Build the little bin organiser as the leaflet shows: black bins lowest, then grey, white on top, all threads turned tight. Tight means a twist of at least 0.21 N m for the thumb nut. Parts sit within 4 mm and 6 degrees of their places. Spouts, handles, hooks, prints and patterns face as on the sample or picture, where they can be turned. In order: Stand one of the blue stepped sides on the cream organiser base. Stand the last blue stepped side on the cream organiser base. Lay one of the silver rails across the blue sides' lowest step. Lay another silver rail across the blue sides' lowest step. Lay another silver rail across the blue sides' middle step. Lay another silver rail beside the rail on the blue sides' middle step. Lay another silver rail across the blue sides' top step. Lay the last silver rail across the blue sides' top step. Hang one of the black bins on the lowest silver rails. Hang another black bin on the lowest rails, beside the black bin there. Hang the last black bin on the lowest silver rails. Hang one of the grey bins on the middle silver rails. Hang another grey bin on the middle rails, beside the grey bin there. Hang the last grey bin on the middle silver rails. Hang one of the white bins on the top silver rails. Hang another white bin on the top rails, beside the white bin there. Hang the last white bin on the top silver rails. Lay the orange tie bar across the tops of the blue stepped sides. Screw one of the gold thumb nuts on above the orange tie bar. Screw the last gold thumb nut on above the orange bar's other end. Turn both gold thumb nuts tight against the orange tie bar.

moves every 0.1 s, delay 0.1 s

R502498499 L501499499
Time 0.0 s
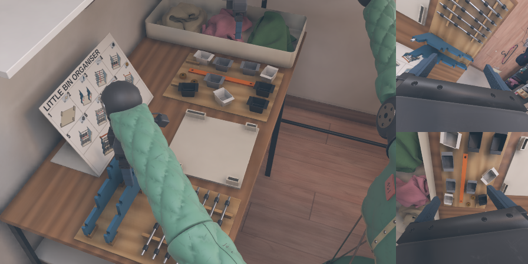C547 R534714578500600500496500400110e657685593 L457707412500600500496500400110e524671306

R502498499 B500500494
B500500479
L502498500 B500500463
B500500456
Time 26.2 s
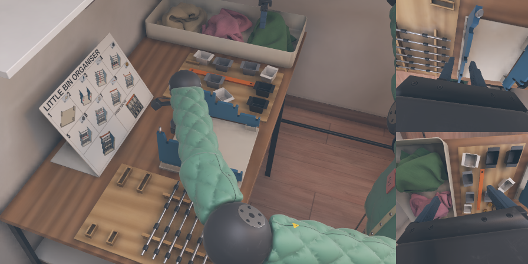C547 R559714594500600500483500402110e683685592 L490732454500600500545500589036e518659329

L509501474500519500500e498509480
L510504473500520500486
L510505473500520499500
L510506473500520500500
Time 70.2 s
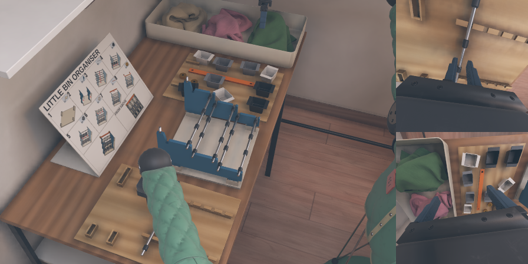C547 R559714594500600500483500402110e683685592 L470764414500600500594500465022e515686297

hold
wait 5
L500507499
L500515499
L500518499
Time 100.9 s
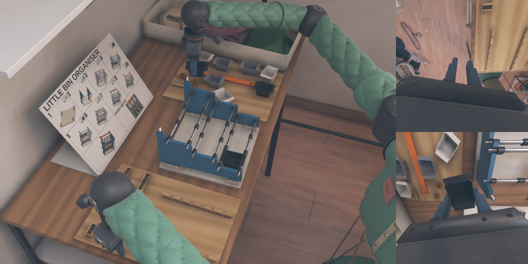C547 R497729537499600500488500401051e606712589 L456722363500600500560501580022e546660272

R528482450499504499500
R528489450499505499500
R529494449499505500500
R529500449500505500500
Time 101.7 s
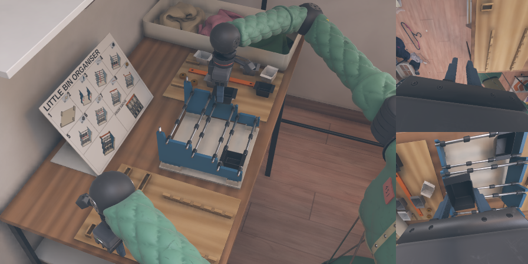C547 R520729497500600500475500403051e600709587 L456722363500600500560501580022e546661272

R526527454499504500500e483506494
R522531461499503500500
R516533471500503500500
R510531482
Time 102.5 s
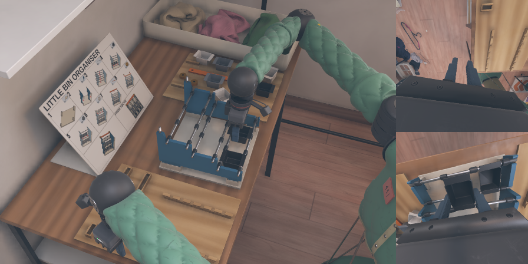C547 R530751479500600499470499405051e595714585 L456722363500600499560501580022e546661272

hold
hold
hold
R500506499
R499513500499501499500
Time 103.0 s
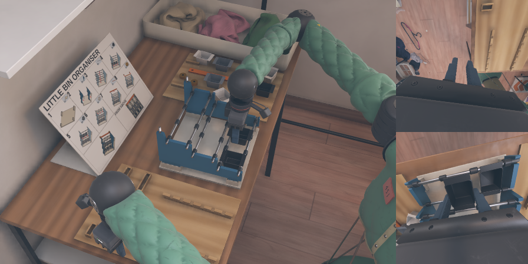C547 R530751479499600499470499405051e595715585 L456722363500600500560501580022e546661272

R499518500
R500518499500500500500
R501515499
R501510499500500500511
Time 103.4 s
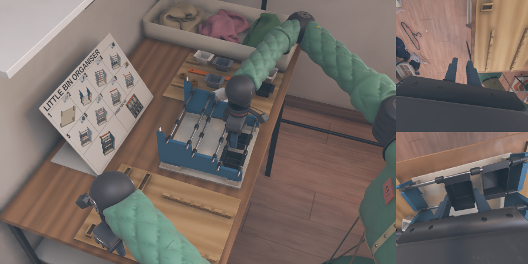C547 R529759479500600499469499405051e595718585 L456722363500600499560501580022e546661272

R501504499500500500500
hold
hold
hold
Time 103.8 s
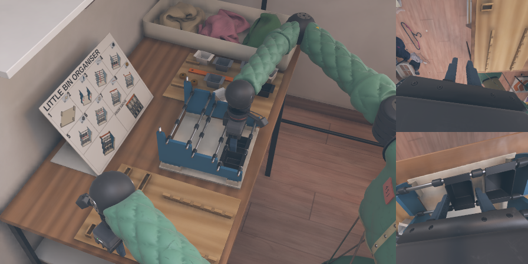C547 R529762479500600499469499405062e595718586 L456722363500600500560501580022e546661272

hold
R501489499e496496499
R502479501e497493499
R506473511e510492504
R512475524
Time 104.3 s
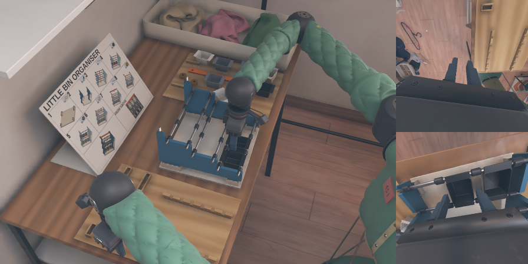C547 R529756480500600499469499405062e598715586 L456722363500600499560501580022e546660272

R517479537500501500500
R521485545500501500506
R522491548
R522494548501501500500
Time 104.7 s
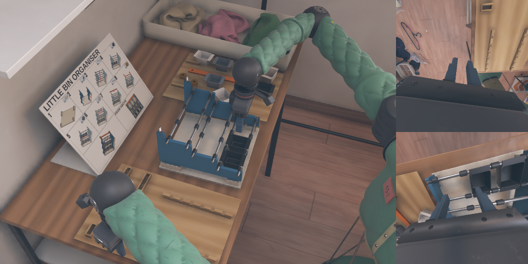C547 R536749496500600498468499405062e619714593 L457722363500600499560501580022e546661272

R522496548
R522498548501501500500
R522499548
R522500550500501500500e553503502
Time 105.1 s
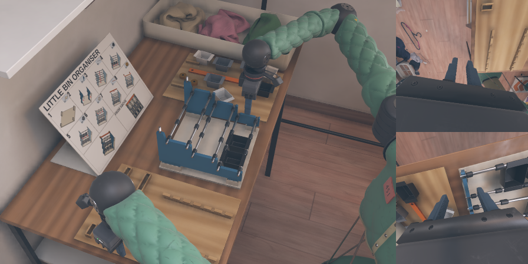C547 R545748516500600499467499405068e645714596 L456722363500600500560501580022e546661272

R522502548500501500500
R522504548501501500500
R522506547501501500500
R521508546501501500500e540502494
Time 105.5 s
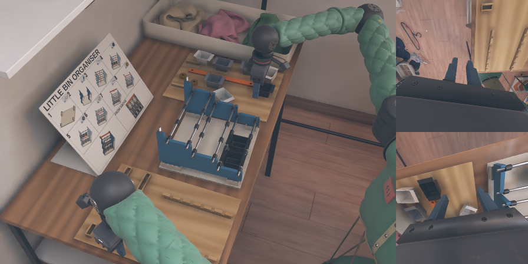C547 R554750537500600499466499406068e667715594 L456722363500600500560501580022e546661272

R520510543
R516512536501501500500
R511515523
R506516512
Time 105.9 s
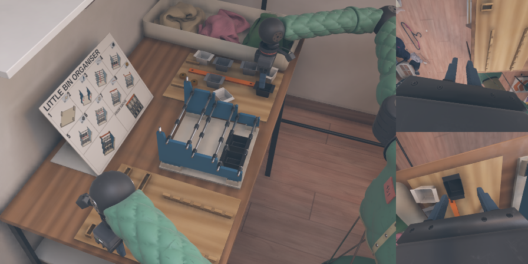C547 R561755554500600499465499406068e681715591 L457722363500600500560501580022e546661272

R503514504
R501510500
R501506499
hold
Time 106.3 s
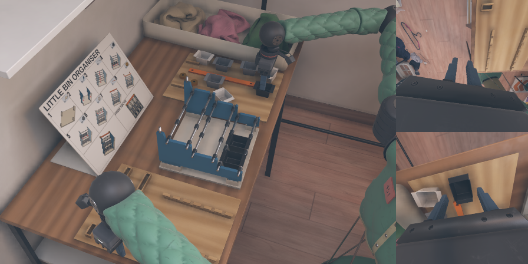C547 R562762556500600500465500406068e683714591 L456722363500600500560501580022e546661272

hold
hold
R501507500e497503502
R501516501e496502501
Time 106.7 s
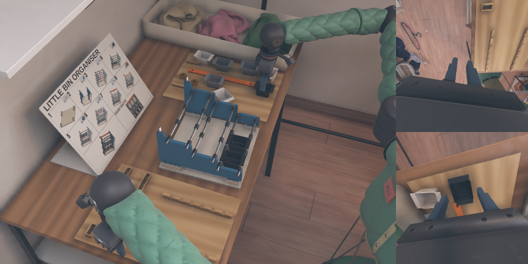C547 R562763556500600500465500406068e683715591 L456722363500600500560501580022e546661272

R501518501e495499501
R501514500e497500502
R501507499
hold
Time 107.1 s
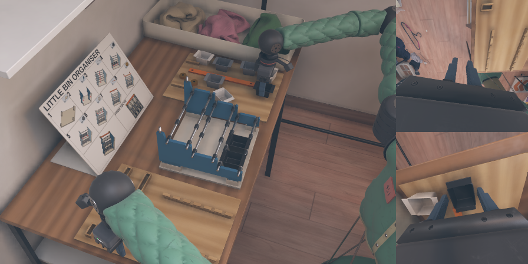C547 R562770557500600500465500406068e684715591 L456722363500600499560501580022e546660272

hold
R501498499500500500480
hold
hold
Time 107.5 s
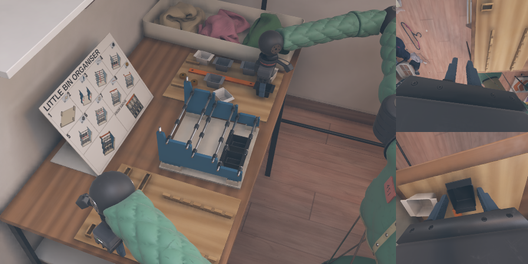C547 R562770557500600500465500406051e684715591 L456722363500600499560501580022e546661272

hold
hold
R501498499500500500496
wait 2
R500488499
R499478495
R494472482
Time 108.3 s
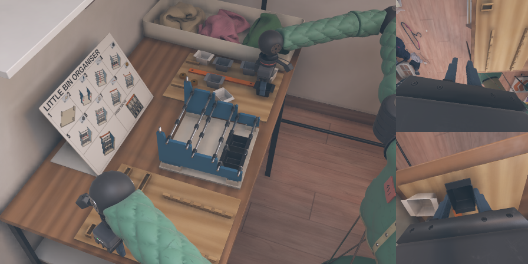C547 R562767557500600500465500406051e683715591 L456722363500600499560501580022e546661272

R488471468
R484473457500499500500e458504510
R482476454
R481479452500499500500
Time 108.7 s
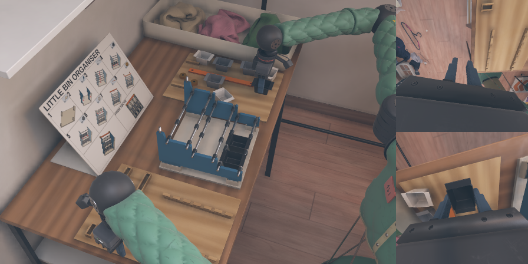C547 R556756543500600500465500406051e669716594 L456722363500600500560501580022e546661272

R481481451500499500500
R482483450
R481484449499499500500
R480486449
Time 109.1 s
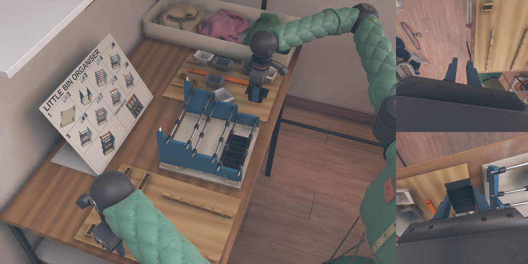C547 R548749523500600500466500406051e646715596 L456722363500600499560501580022e546661272

R480489449499498500500
R483493453
R485497458500499500500
R490503470e461499492
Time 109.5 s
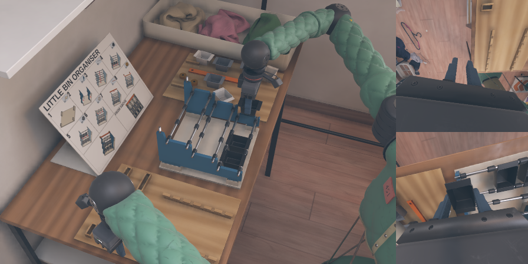C547 R540746503501600499468500405051e621714593 L456722363500600499560501580022e546661272

R494509481e478499496
R498512491
R500511497
R501506499
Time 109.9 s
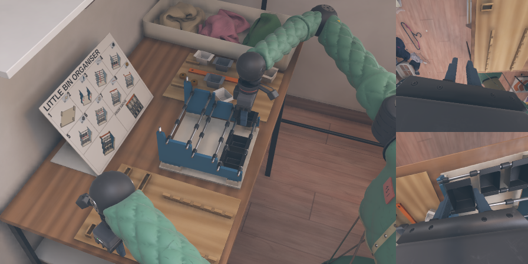C547 R538750496501600499468500405051e616714592 L456722363500600499560501580022e546661272

hold
hold
hold
R500505500
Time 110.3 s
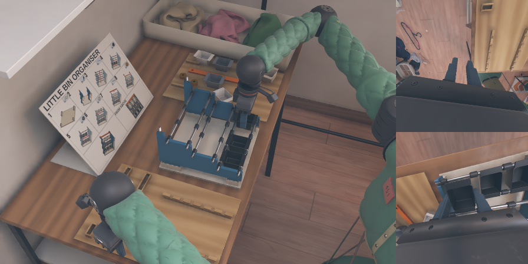C547 R537751496501600499468500405051e616715592 L456722363500600500560501580022e546661272

R500513501500499500500
R500518500
R501518500
R501514499
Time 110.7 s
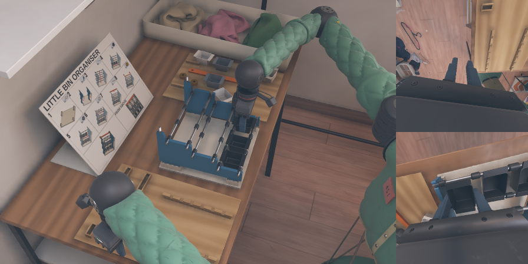C547 R537759496501600499469500405051e617716592 L456722363500600499560501580022e546661272

R501509499500500501511
R501504499
hold
hold
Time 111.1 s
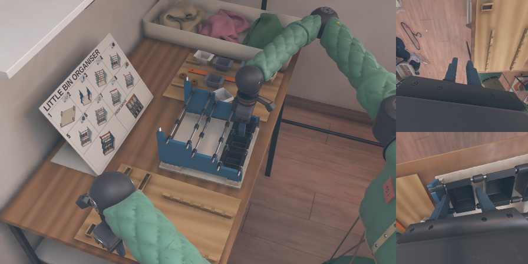C547 R537762496500600499469499405062e618717593 L456722363500600500560501580022e546661272

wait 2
R501489499
R500478500
R498467506
R496462514
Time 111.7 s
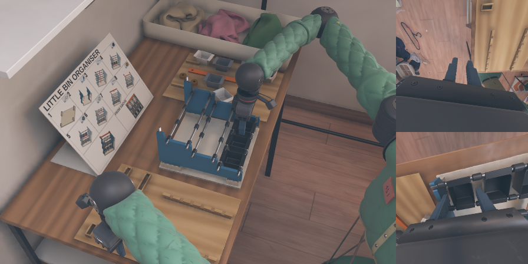C547 R537756497500600499469499405062e618715593 L456722363500600499560501580022e546661272

R493465528
R489472539501501500506
R486481546
R485488549500501500500
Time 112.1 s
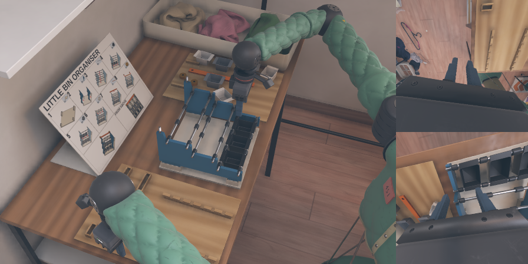C547 R533743510500600500469500405062e624714594 L456722363500600499560501580022e546661272

R485494551
R485498550501501500500
R485501550
R485503549501501501500
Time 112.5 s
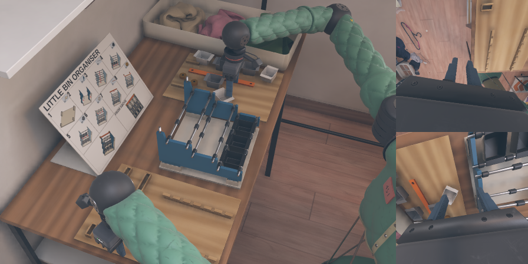C547 R526742531501600499468500405068e632715595 L456722363500600499560501580022e546661272

R485506550
R485510550
R486513548501501500500
R486517545
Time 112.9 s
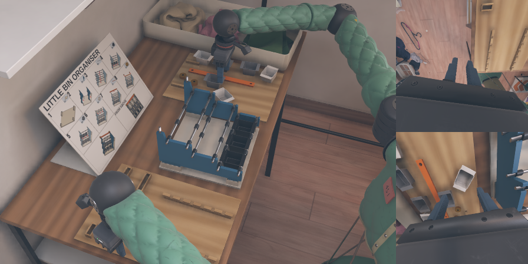C547 R519745552500600499467500406068e636715595 L456722363500600499560501580022e546661272

R488521540
R491523532501501501500
R494522519
R498519509
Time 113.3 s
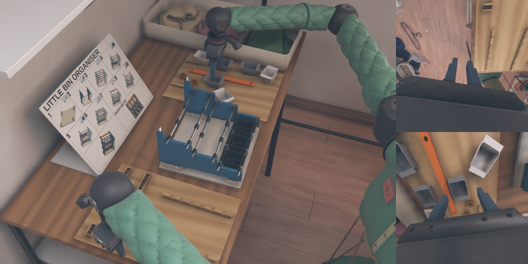C547 R514755568500600500465500406068e637715595 L456722363500600499560501580022e546661272

R500516502
R501511500
R501506499
R501501499500500500500
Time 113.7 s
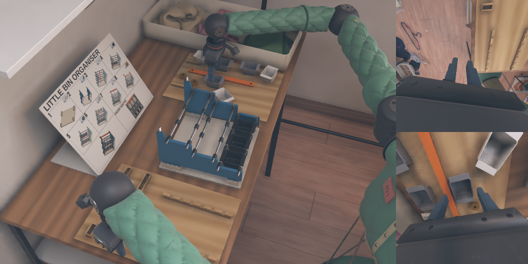C547 R514762570500600500465500406068e638716595 L456722363500600500560501580022e546661272

hold
hold
R501507498
R501515498
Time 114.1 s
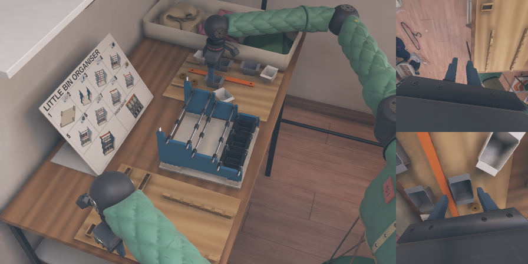C547 R514763570500600500465500406068e638716595 L456722363500600500560501580022e546661272

R501517499
R501514500
R501508499
hold
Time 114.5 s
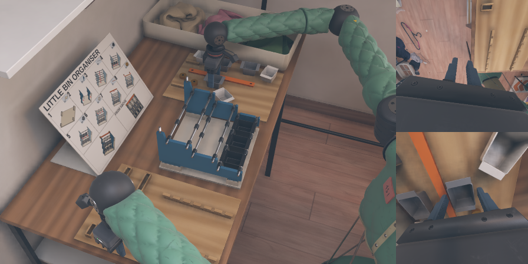C547 R514770570500600500465500406068e638716596 L456722363500600499560501580022e546661272

hold
R501497499500500500480
hold
hold
hold
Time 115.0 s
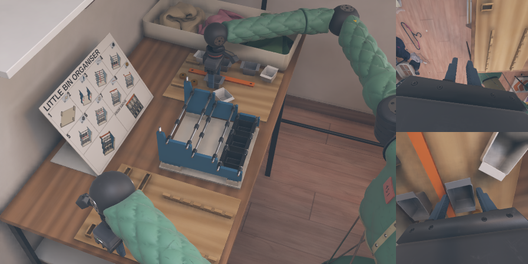C547 R514770569500600500465500406051e638716595 L456722363500600500560501580022e546661272

hold
hold
R501488499500500500496
R501476498
R500461493
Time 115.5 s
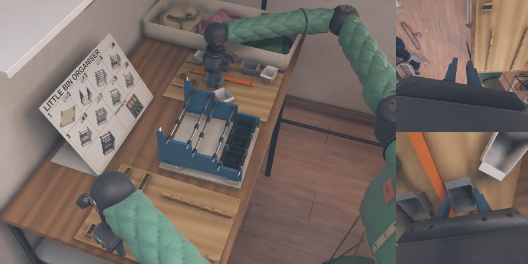C547 R514767569500600500465500406051e638716595 L456722363500600499560501580022e546661272

R500453487
R499451477
R498453467
R497460458
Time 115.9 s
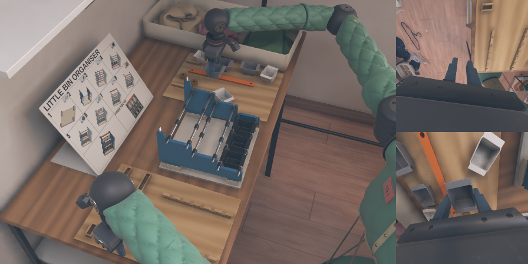C547 R513749563500600500465500406051e632715595 L456722363500600499560501580022e546661272

R497466453500499500500
R497473449
R497478447e465499493
R497482445e463497491
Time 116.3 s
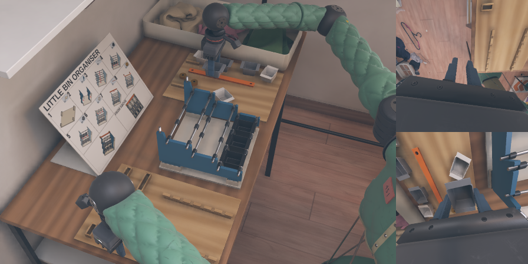C547 R511736543500600500466500406051e621715593 L456722363500600499560501580022e546661272

R496485443499499500500
R496489443
R496491442
R497494443500499500500
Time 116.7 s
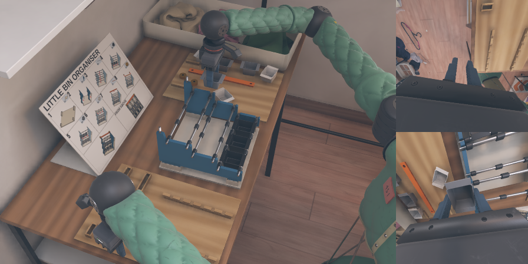C547 R510731520500600500467500406051e605714589 L456722363500600499560501580022e546661272

R497496443e457498484
R496498442
R496500442500499500500
R496504442
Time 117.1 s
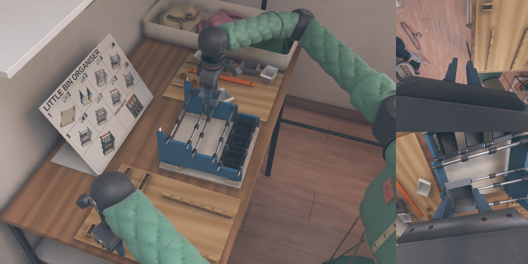C547 R508730496500600500468500405051e588714582 L456722363500600499560501580022e546661272

R497507443
R497510449499499500500
R498513456e467504479
R499515468
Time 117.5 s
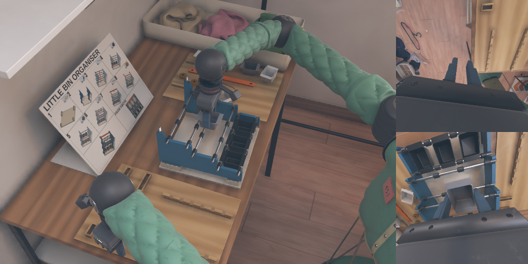C547 R506734474500600500469500405051e572715573 L456722363500600500560501580022e546660272

R500516480
R500516492
R500513497
R501506499
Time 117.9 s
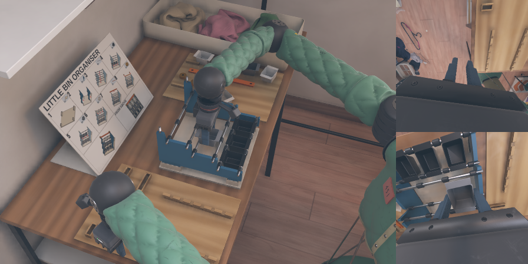C547 R506742467500600500469500405051e569717571 L456722363500600499560501580022e546660272

hold
hold
hold
hold
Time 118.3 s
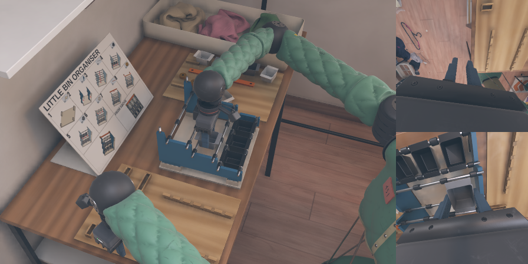C547 R506743467500600500469500405051e569718571 L456722363500600499560501580022e546660272

hold
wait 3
R501506499
R501513500
R501518500
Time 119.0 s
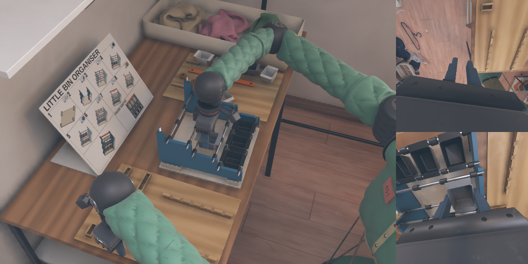C547 R506746467500600500469500405051e570719571 L456722363500600500560501580022e546660272

R501517500
R501515499
R501510499501500501511
R501504499
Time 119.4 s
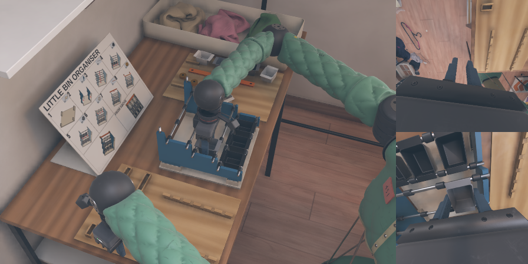C547 R506753467500600500469500405051e571722572 L456722363500600499560501580022e546660272

R501500499
hold
hold
hold
R501488499
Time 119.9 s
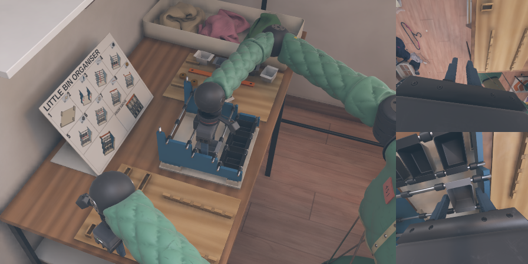C547 R506753467499600500469500405062e571722572 L456722363500600499560501580022e546660272

R501477501
R503470512
R505468526e515488511
R507473540e526490517
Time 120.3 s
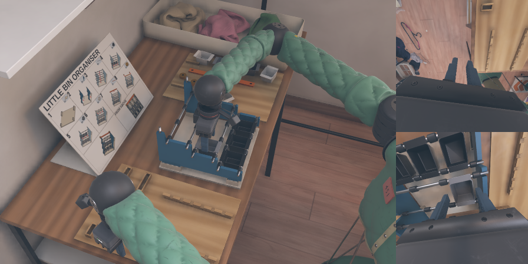C547 R506744470499600500469500405062e574718574 L456722363500600500560501580022e546661272

R509480549e535494520
R509487553500501499500
R509491553500501500506
R508493554
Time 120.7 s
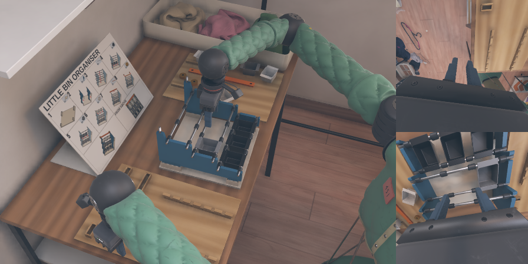C547 R509737491500600500469500405062e591716584 L457722363500600499560501580022e546661272

R509494554
R509495555501501500500
R509497555
R509499555
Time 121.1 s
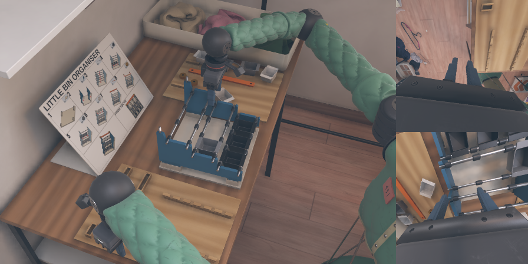C547 R512736514499600500468500405068e610716590 L456722363500600500560501580022e546661272

R509500554
R509501554500501500500
R509502553
R509504553
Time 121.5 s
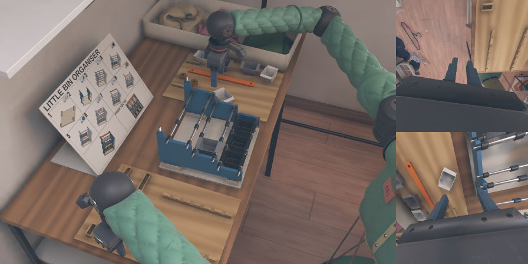C547 R515736538500600500467499406068e626715594 L456722363500600500560501580022e546661272

R509505554501501500500
R509506555
R509507555
R509509554
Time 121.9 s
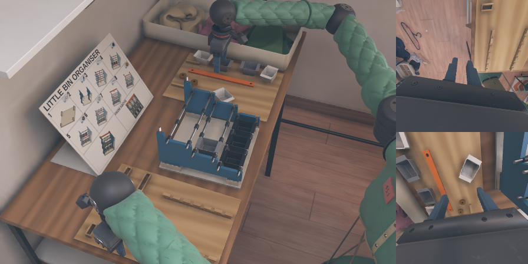C547 R519739561500600500466500406068e638714595 L456722363500600500560501580022e546661272

R509512552501501500500
R508515551
R508518549e511502501
R507524543e508503501
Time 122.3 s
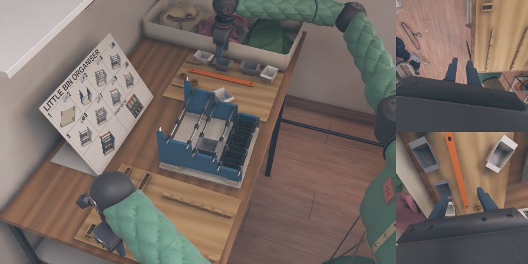C547 R522746583500600500465500406068e647713596 L456722363500600500560501580022e546661272

R506525533e505503501
R504525521
R503522510500501500500
R502517502
